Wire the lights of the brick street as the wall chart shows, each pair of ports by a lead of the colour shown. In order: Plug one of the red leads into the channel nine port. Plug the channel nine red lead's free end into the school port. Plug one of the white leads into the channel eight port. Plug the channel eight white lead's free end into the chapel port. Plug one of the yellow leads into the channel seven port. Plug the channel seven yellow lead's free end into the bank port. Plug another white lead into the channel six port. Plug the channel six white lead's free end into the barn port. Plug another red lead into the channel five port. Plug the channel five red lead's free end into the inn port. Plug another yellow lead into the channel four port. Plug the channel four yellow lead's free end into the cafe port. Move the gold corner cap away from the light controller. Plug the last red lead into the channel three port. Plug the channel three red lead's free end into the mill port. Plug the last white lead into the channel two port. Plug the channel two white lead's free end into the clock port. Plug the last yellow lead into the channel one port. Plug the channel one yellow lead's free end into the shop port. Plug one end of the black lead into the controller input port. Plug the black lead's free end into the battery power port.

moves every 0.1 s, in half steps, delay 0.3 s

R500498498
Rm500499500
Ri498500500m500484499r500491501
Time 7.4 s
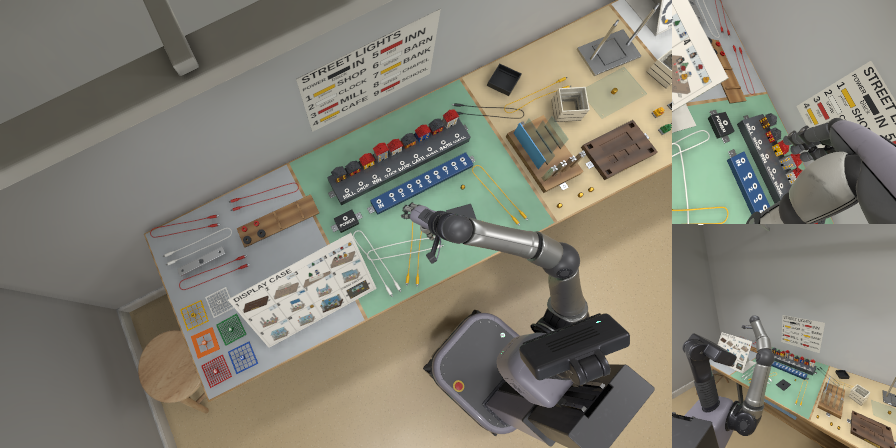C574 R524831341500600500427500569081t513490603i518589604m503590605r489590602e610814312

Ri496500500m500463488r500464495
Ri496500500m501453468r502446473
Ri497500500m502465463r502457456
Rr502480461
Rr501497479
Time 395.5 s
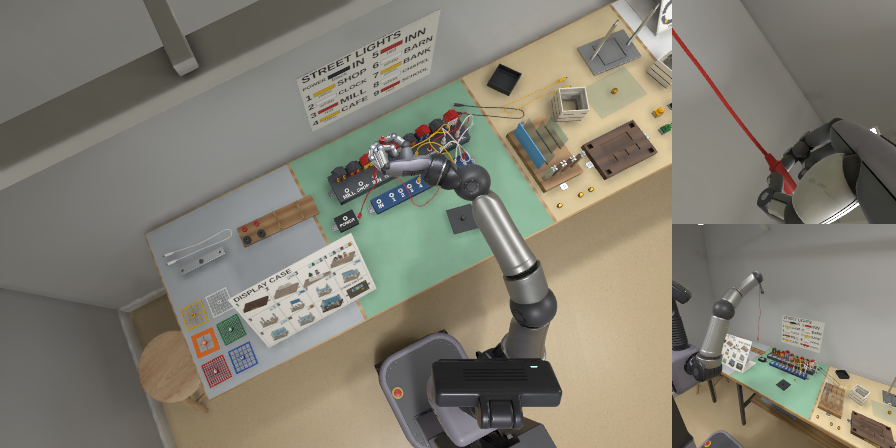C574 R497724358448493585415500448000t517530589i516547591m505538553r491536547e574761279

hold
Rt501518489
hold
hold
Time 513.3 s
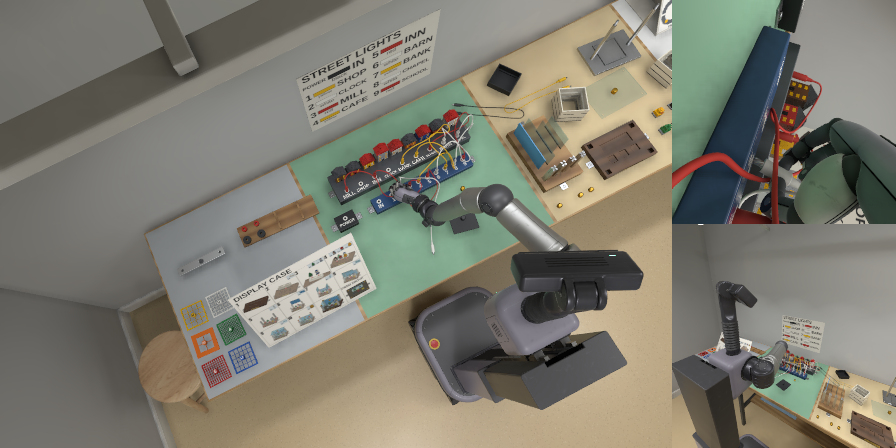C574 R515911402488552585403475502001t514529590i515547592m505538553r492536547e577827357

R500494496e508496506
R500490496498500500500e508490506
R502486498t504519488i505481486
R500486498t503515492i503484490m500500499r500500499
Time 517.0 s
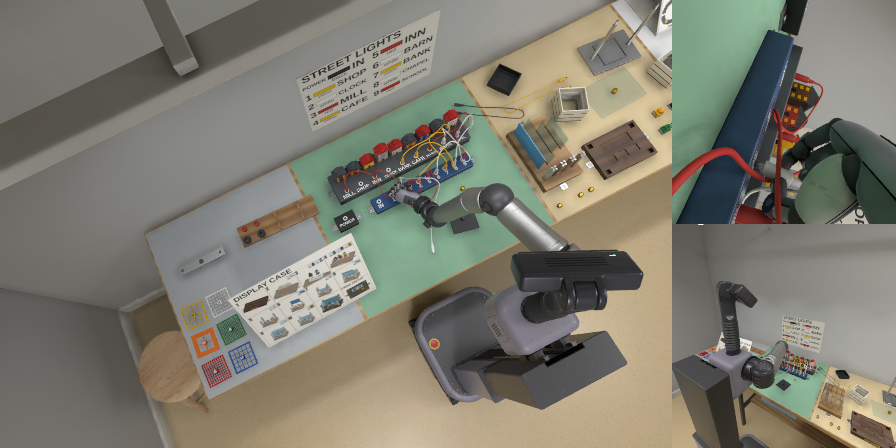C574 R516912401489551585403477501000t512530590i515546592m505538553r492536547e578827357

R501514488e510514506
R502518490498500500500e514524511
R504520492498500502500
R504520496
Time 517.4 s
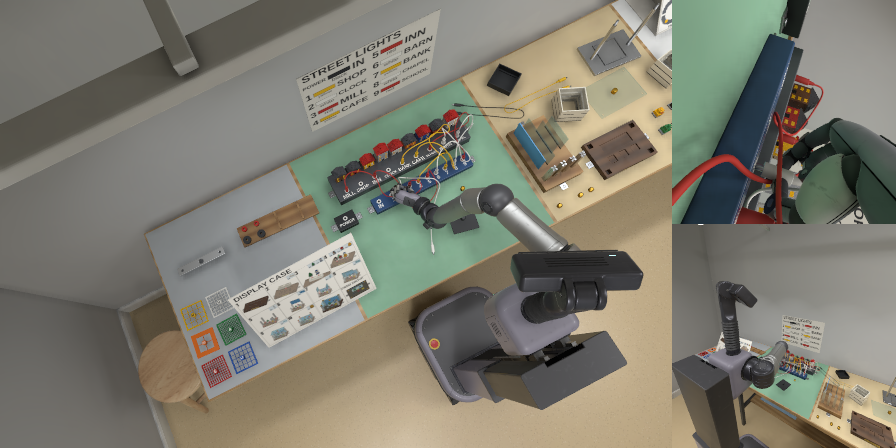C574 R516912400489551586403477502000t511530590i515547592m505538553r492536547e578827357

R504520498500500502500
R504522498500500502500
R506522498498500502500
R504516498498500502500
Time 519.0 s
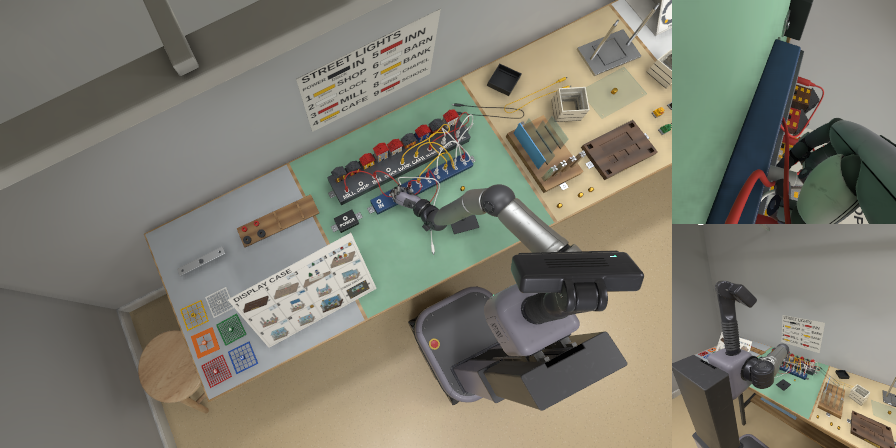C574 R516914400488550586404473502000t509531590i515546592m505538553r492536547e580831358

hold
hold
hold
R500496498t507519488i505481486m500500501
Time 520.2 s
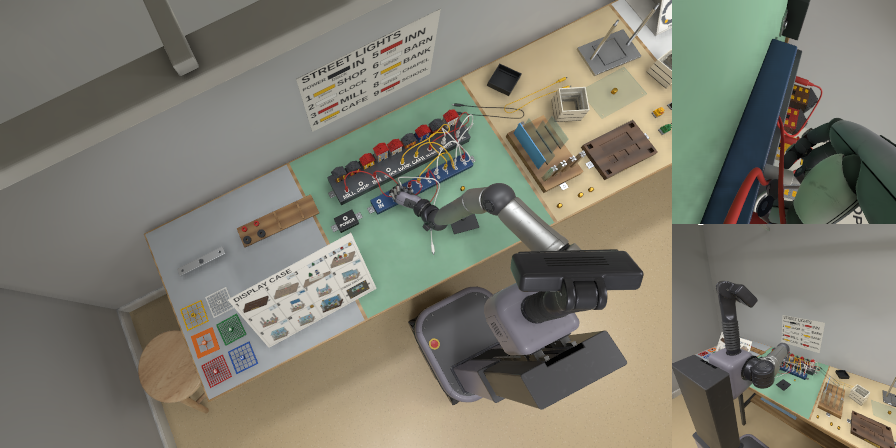C574 R516913399488550586404473502008t514524591i515554591m505537561r492535553e580830359

R499434440478494501500
R499422432472492501500e526404505
R499418432470492501500e530404501
R497428444474492501500e530420499
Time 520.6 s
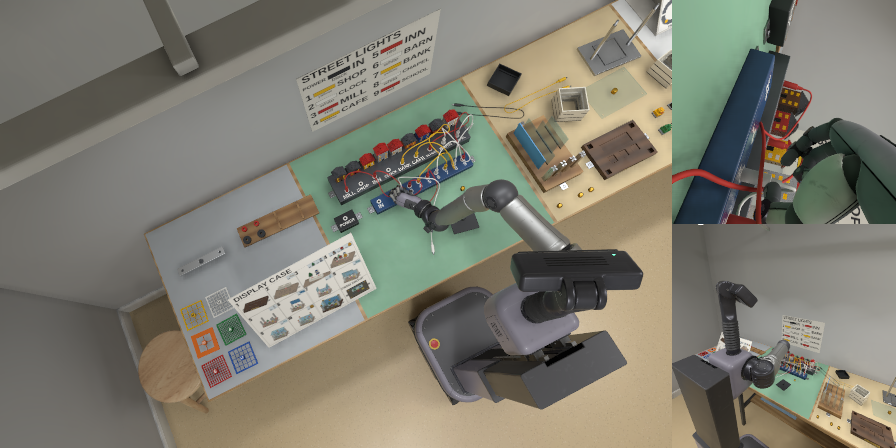C574 R516908395487555583404473502011t515523591i515556592m505536562r492534555e580823359

R498444458482494501500e522442497
R497466476
hold
hold
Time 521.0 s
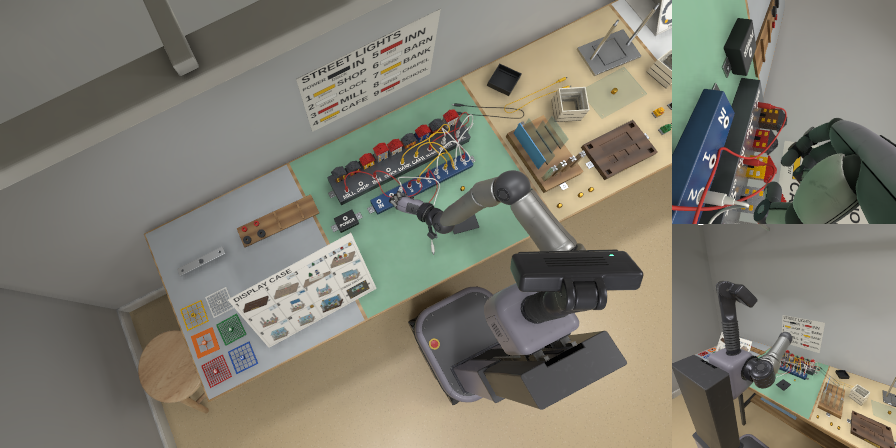C574 R516898386484565574404473502011t515523590i514556592m505536562r492534555e584808360

R500498498
hold
hold
R504502496494498498500
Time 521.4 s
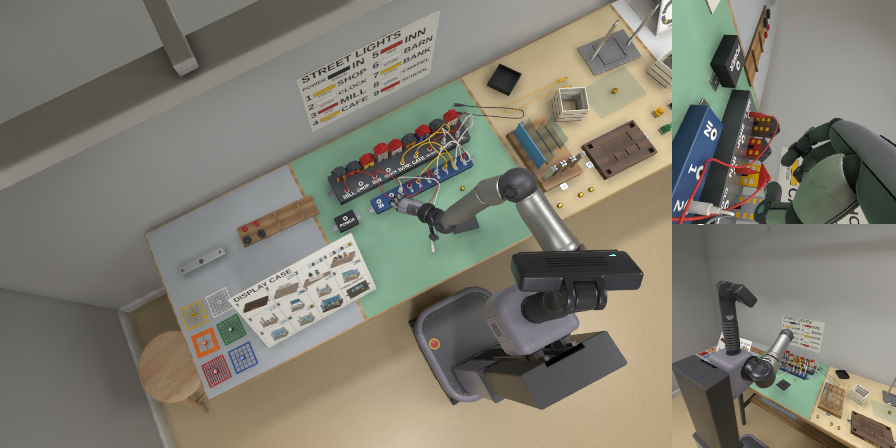C574 R516892382482570569404473502011t515523590i514556592m505536562r492534555e586804359

R508506490486496497500
R515512485472492495500
R523518477460486492500
R529524471448484492500
R536528468438482489500
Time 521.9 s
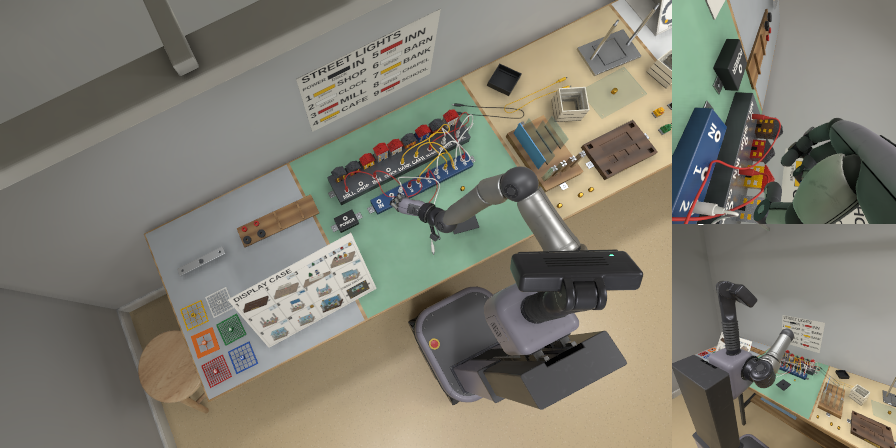C574 R516893381482573566403474502011t515523590i514556592m505536562r492534555e587803360

R538532464435482487500
R538532464433482487500
R538532464433484487500
R538532466431486485500
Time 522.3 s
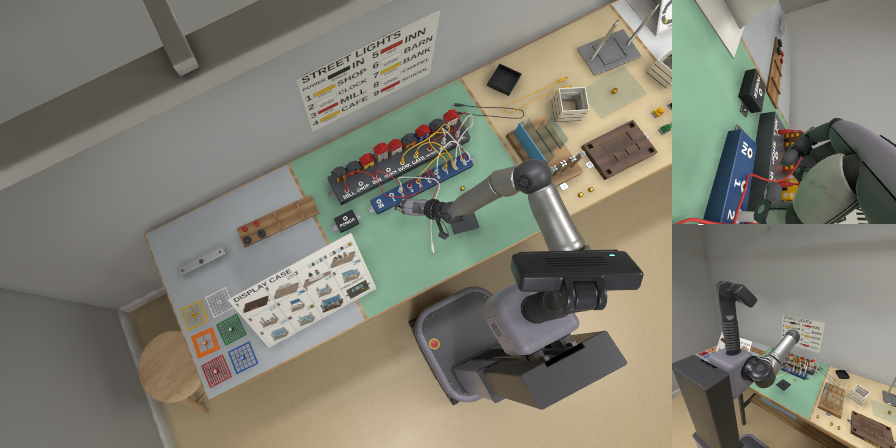C574 R521898376482590540402480500011t515523590i514556592m505536562r492534555e595803364

R538530464431486485500
R538530464431486485500
R538532462431488485500
R540534462433490485500
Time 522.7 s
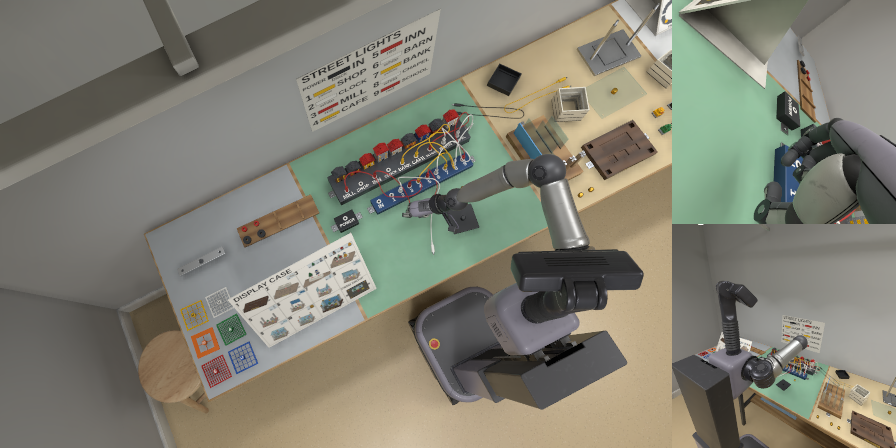C574 R528904369488599502401488497011t515523590i514556592m505536562r492534555e606809370

R540534460437492485500e506560504
R540534460445494487500
R536532462456496490500
R532528465470498493500
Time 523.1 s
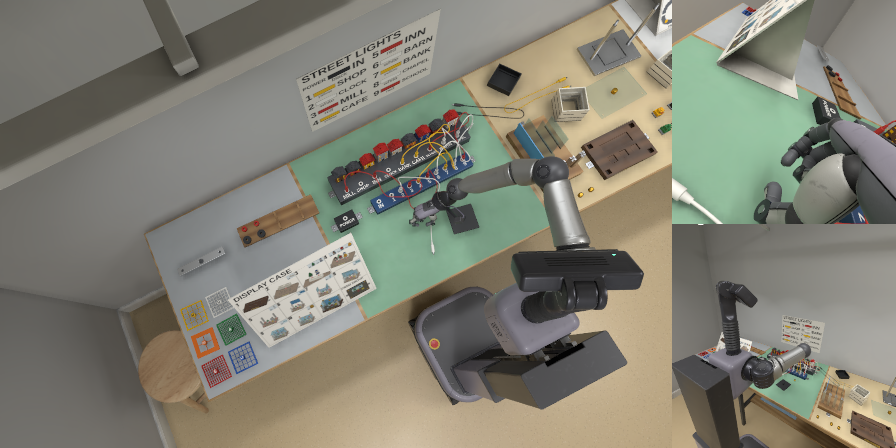C574 R533909362497595468400494494011t515523590i514556592m505536562r492534555e612820373

R525522473
R517514481
R509508486
hold
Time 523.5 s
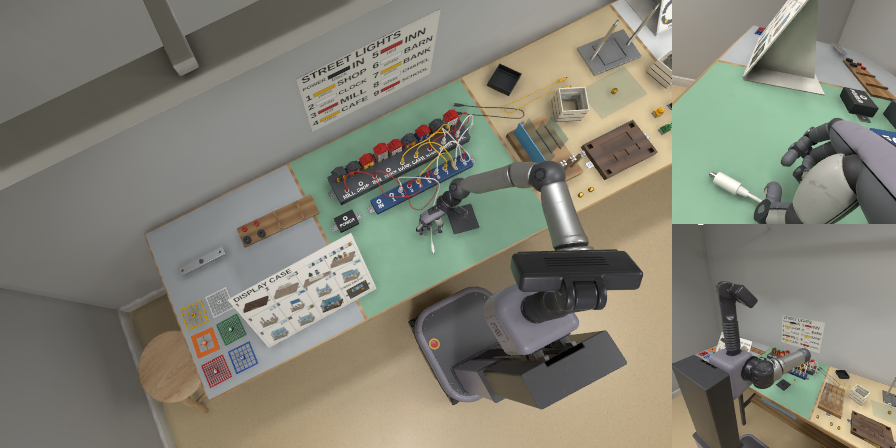C574 R541914355504582442400499492011t515523590i514556592m505536562r492534555e613828373

hold
R500500498
hold
hold
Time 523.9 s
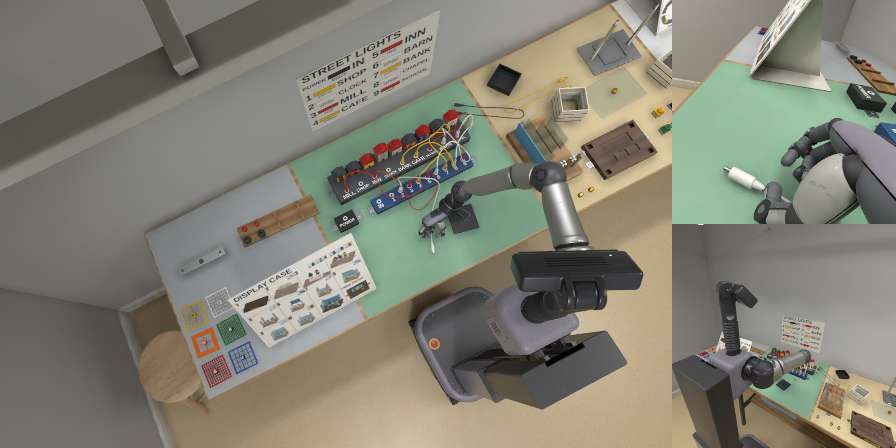C574 R542916353504581441400500492011t515523590i514556592m505536562r492534555e614829373

R500504490
R501510482
R501522470
R500530462
R500534462
R499534470
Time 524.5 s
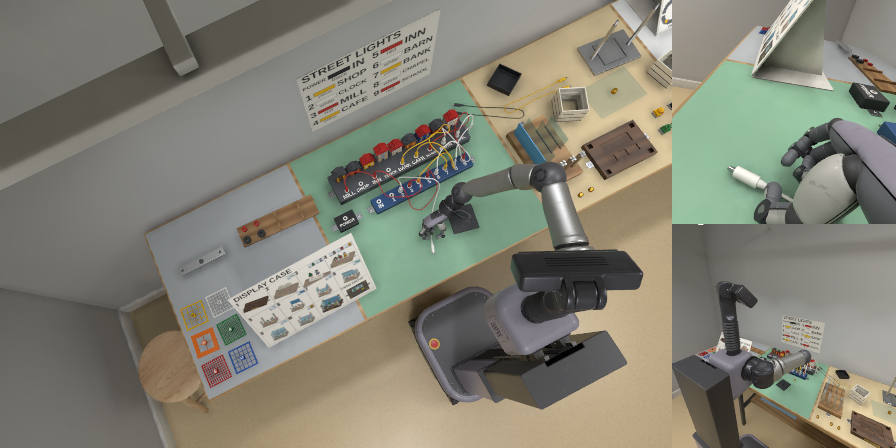C574 R543917352505581441400500492011t515523590i514556592m505536562r492534555e614830373

R501528480500498500500
R500520490
R500510494
hold
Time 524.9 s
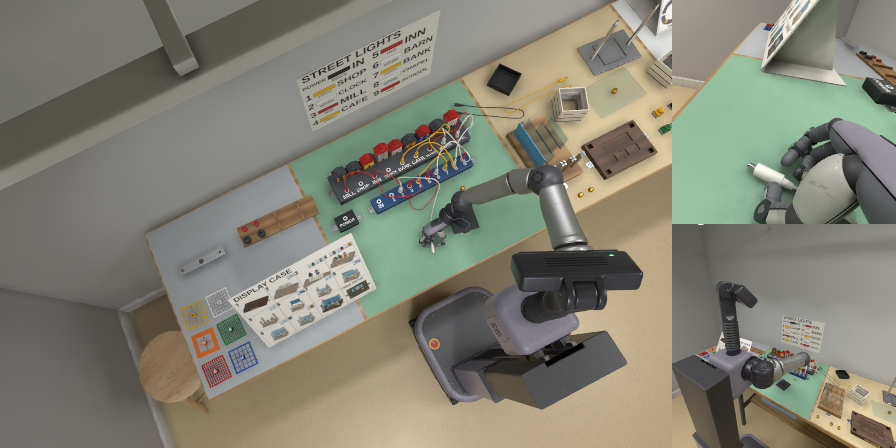C574 R543922347505581441400500492011t515523590i514556592m505536562r492534555e614834373

hold
R500504496500500498500t500504500i501496500
Ri501495500
Rt500504500
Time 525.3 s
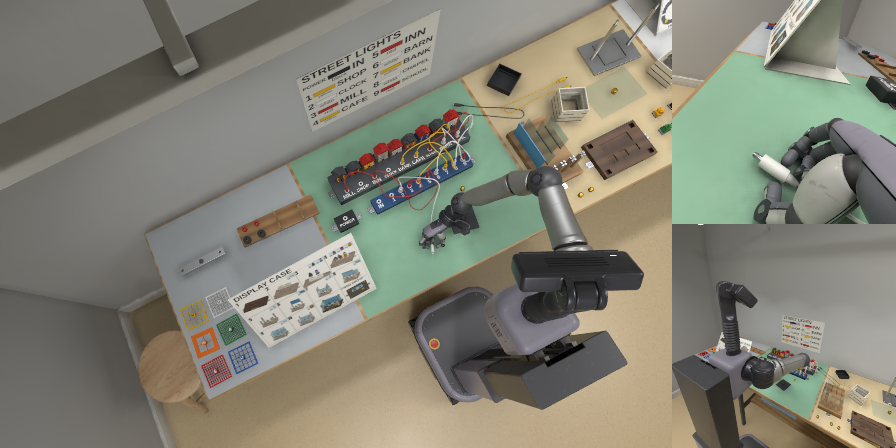C574 R543924346504581442400499492011t515523590i514556592m505536562r492534555e613835372

Ri500495500
Rt500502500i500495500
Ri500495500
Rt499498500i500499500
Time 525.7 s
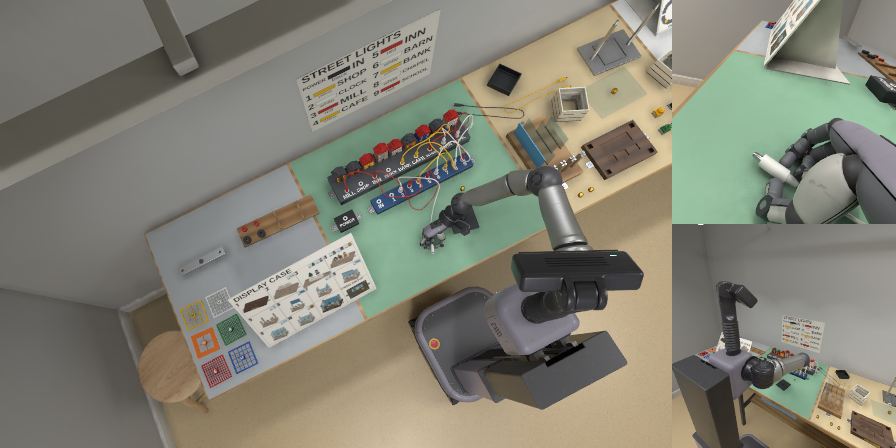C574 R543924346505581442400500492005t515526590i515551592m505536562r492534555e613835372

Rt501507496i502491495m500500499r500500499
Rt502516491i504484489m500500497r500500498
Rt503522487i505481485
Ri504482486m500500497r500500497
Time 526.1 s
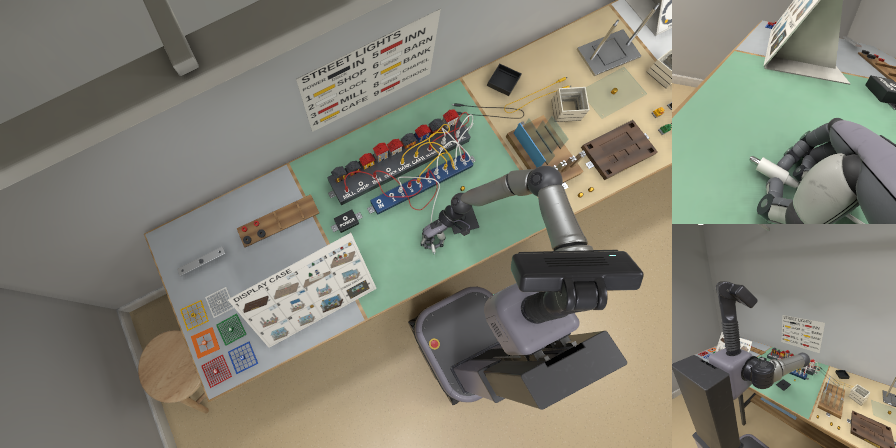C574 R543924346505581442400500492004t515526590i515548592m505536562r492534555e613835372

R502494496i504482487m500500497
R502484496
R500464498m500500497r500500498
R500450498t502516491i503484490r500500498
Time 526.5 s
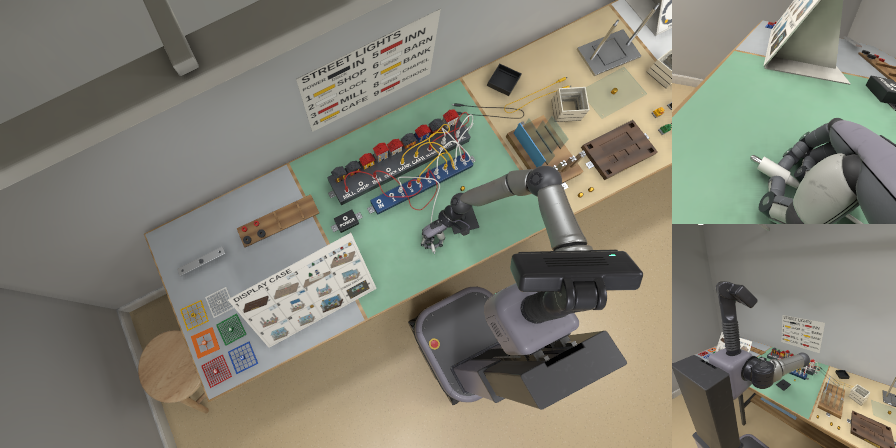C574 R543924346505581442400500492000t515529589i516546590m506537559r491534553e613835372

R500450500t501512494i502488493m500500497r500500498
R500460498t501509496i502491495r500501498
R498476498m500500498r500501498
Rm500501498r500501498
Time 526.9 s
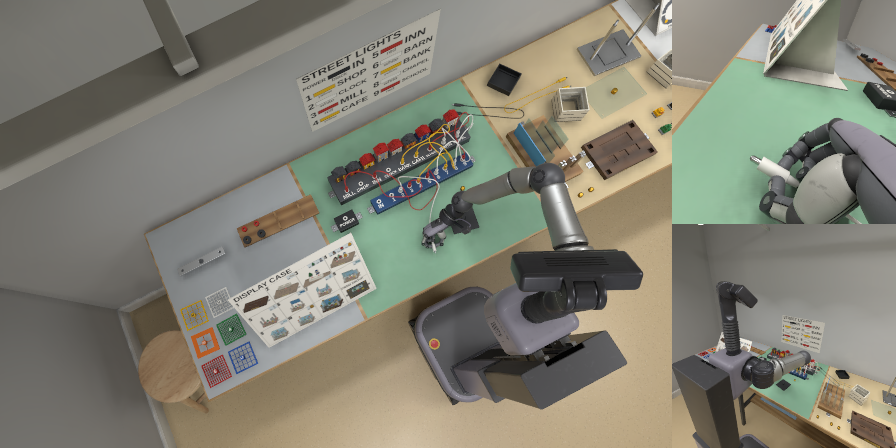C574 R543919346505581442400500492000t515529590i516546591m506537556r491534551e614831373

hold
hold
R500498498i502490494r500501499
hold
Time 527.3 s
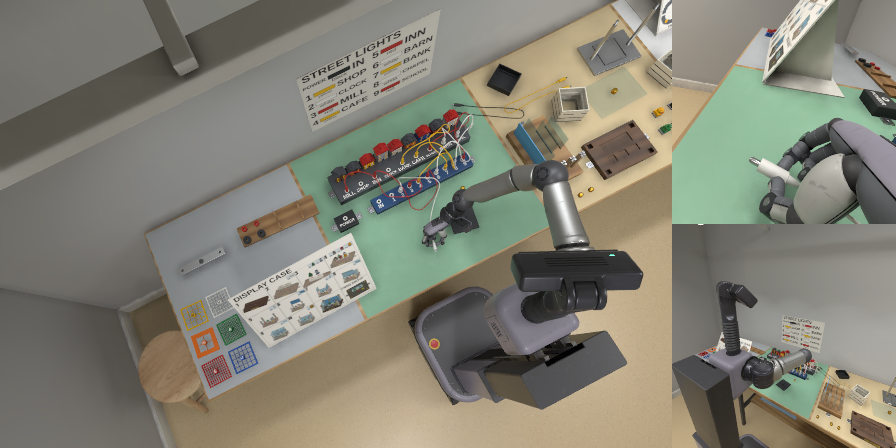C574 R543915346505581442400500492001t514528590i516546592m506537553r491535548e615827373

R498492502502500500500
R496482508504498502500
R493462520512496503500
R488438533520494505500
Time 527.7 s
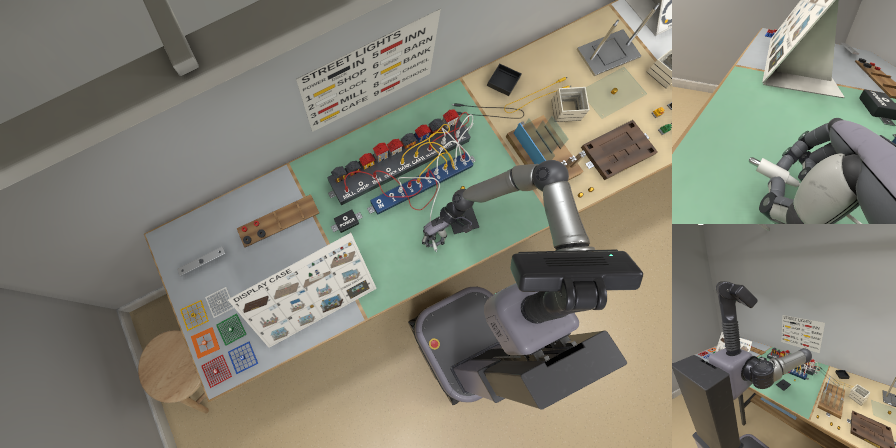C574 R543914346505581441400500492001t514528590i516546592m506538552r491536547e615827373

R484420549530490507500
R479410563538488510500
R474410575543486514500
R472416583547484516500
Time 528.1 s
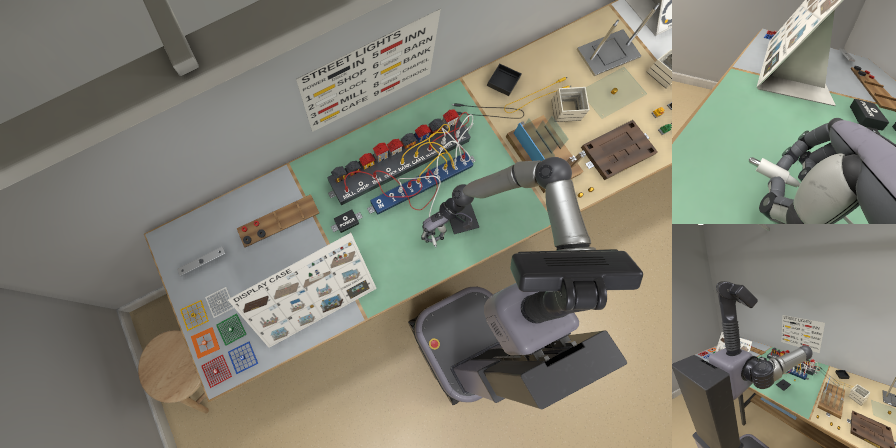C574 R542908350505585448401499489001t514528590i516546592m506538552r491536547e615822373

R470426589551484518500
R470436591553486518500
R470448595553486522500
R470458595555486523500
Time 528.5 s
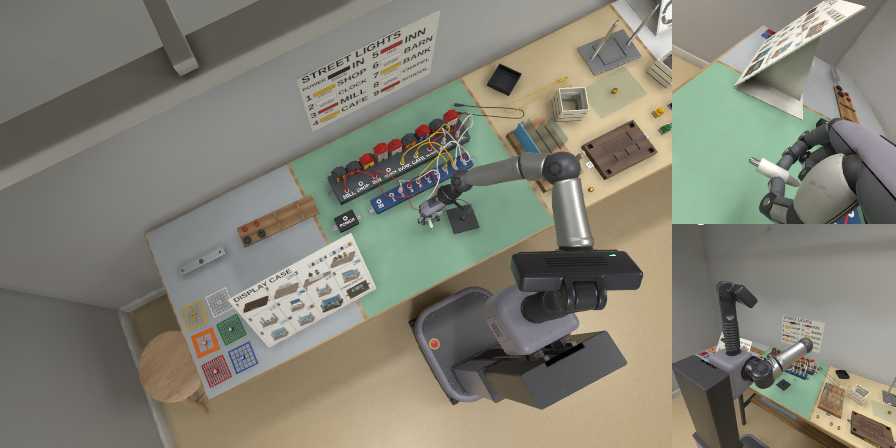C574 R537894363501595470402494480001t514528590i516546592m506538552r491536547e616809371

R469468597555490525500
R467476597555492527500t503512494i502488493
R466488595555496529500t503511495i502489494
R460498594555502529500t502513493i502487492
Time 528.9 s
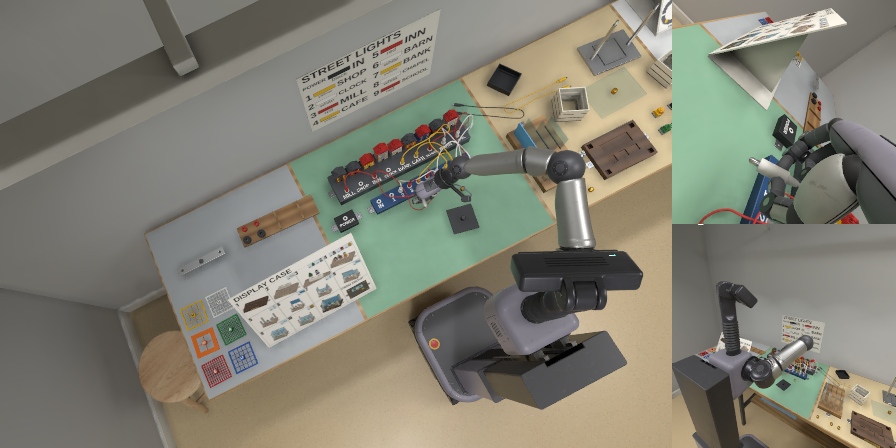C574 R532886380489599500405490470001t514528590i516546592m506538552r491536547e617804370

R452510590555506531500t502515492i503486490
R442520583555510531500t502517490i504484488
R436534577555510529500t503519489i504483487
R429548573553512526500t503521487i504481485
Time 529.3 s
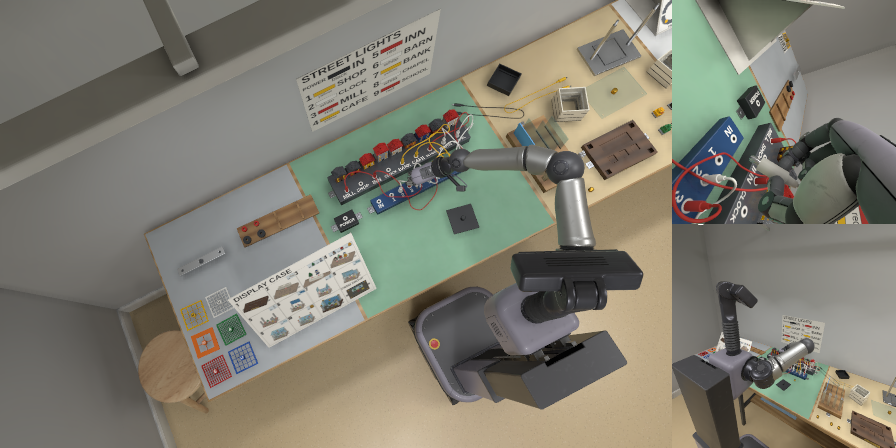C574 R525884397473592529408485464001t515528590i516546592m506538552r491536547e618809372

R431562565551510524500
R435572557545510522500
R452572546537510516500
R470564533526508511500
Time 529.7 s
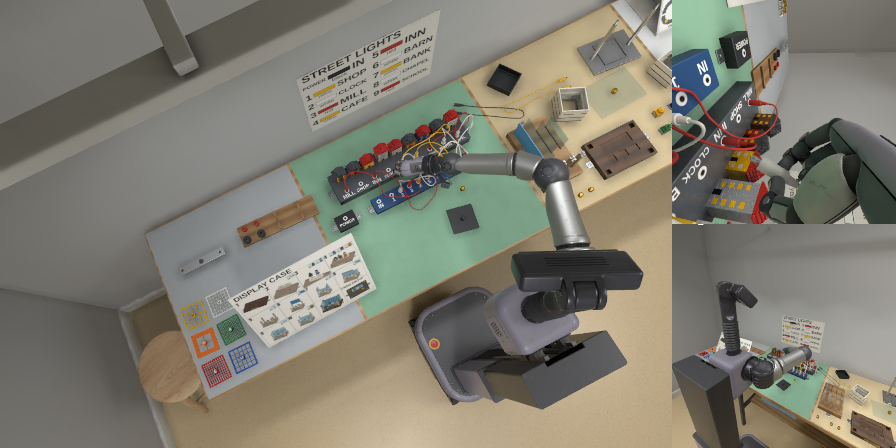C574 R514889411462574556409480464000t515529590i516546591m506538552r491536547e614824373

R485546517516506507500
R496528506
Rt503518489i504482487
Rt502514493i503486491r500501499
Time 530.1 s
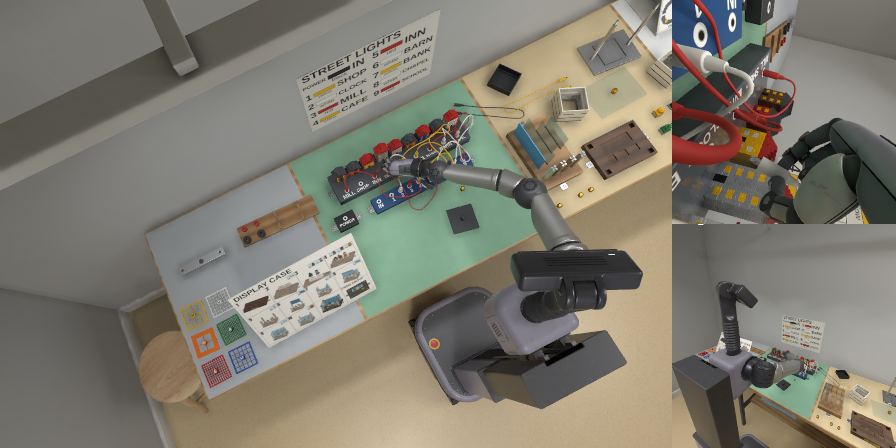C574 R505899419458557570409479463000t515529590i516546591m506538552r491536547e607848368

Rt502510495i502490494m500501499
R498498498t502509496
hold
Rm500500501r500500501
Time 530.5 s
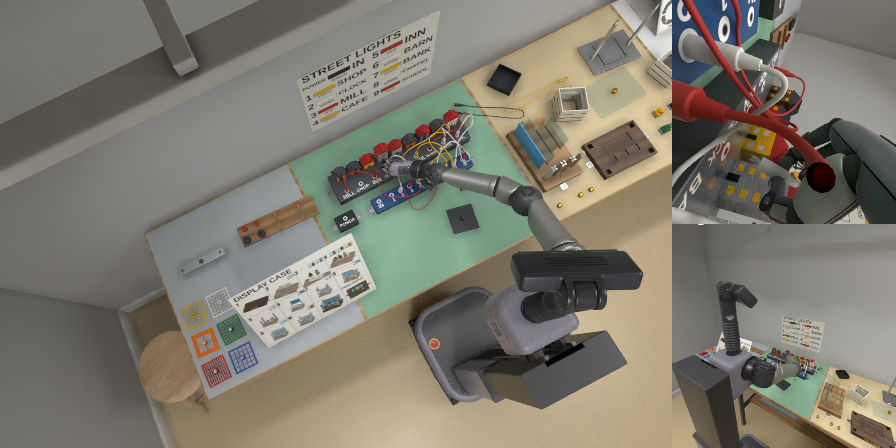C574 R505902420459556572409479464000t515529590i516546591m506538552r491536547e606855365

hold
R500504498504502500500
R500512498
R500520498506502500500
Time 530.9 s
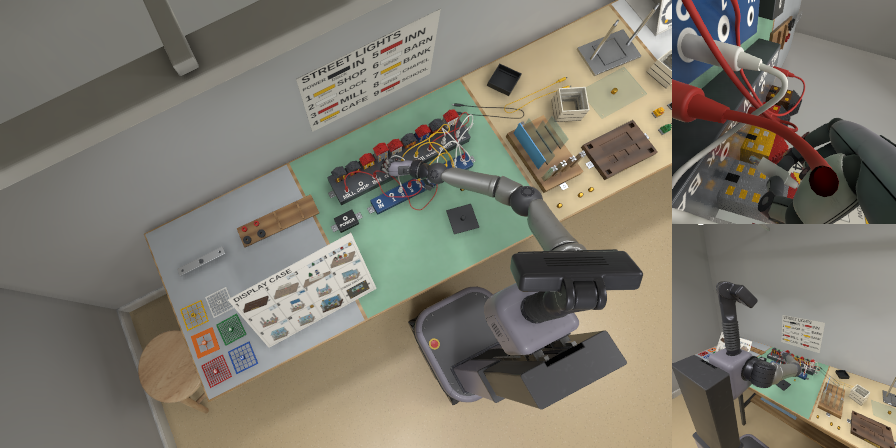C574 R505901420458555572409479464002t515528590i516546592m506538552r491537546e606855365

R500524498
R500524498504500500500
R500520498t501511495i502490494
R500514496
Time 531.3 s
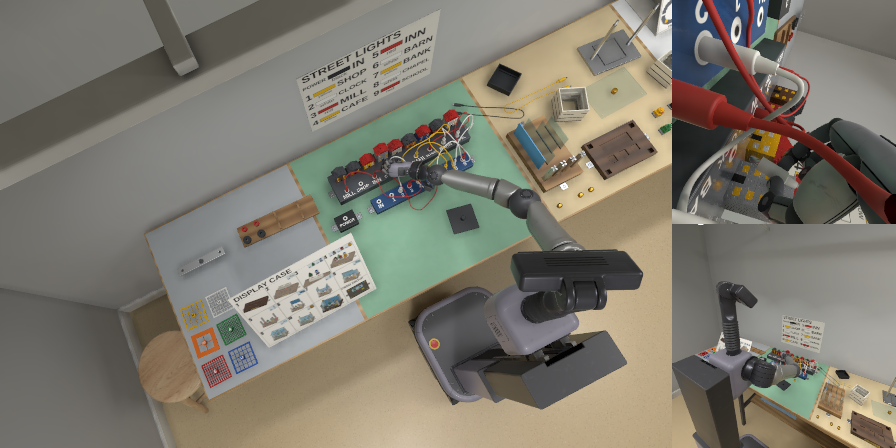C574 R505904420459554574409480464002t515528590i516546592m506538553r491537547e605858363

R502510498
Rt501512494i502489493
hold
Rt502514493i503487492
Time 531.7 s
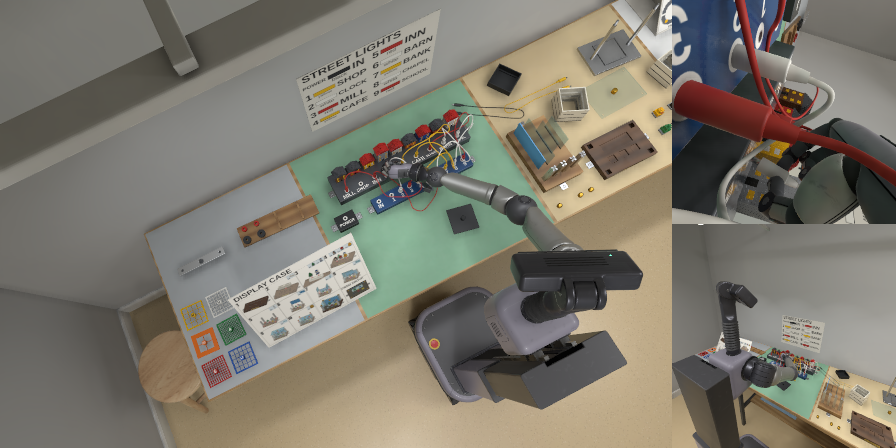C574 R505907420459553574409480464002t515528590i516546592m506538553r491537547e604863360

Rt502516492i503485490
Rt503518490i504483488
Rt503519489i504482487
R500502498t504521487i505480485
